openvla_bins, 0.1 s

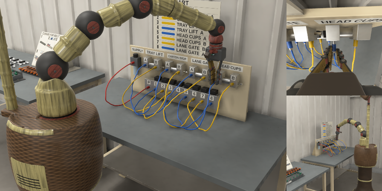R 369 -77 1671, 8 89 45, 79 22 -57, 13. Base. Camera 805, -2 -92 -38

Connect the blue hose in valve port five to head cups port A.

129 127 130 128 128 128 0 128 128 128
